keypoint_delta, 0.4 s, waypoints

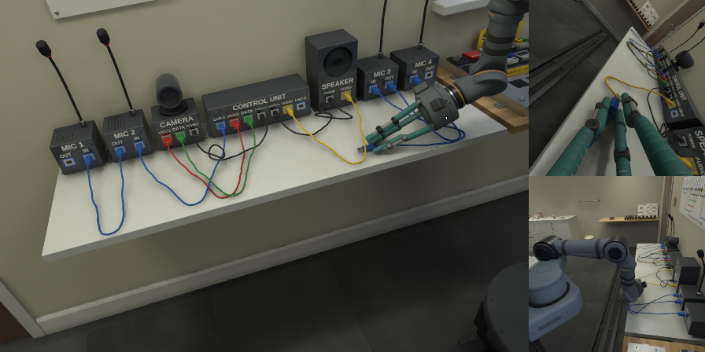R 216 606 848, -88 45 -11, -45 -89 -6, 27. Base. Camera 1389, -7 63 78, 99 11 0

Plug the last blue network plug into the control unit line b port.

R500500499492484501508516503 B500501500
